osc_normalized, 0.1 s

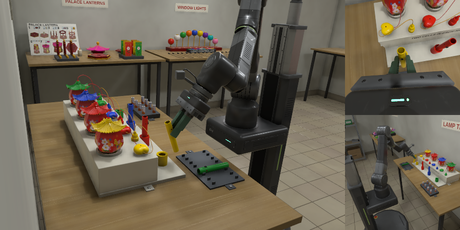R 578 277 118, 57 -8 -82, -12 -99 2, 18. Base. Camera 977 973 460, -46 -82 -34, -88 48 5

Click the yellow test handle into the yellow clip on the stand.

[0.035, -0.012, 0.030, -0.012, -0.121, -0.009, 1.00, 0.000, 0.000, 0.000]
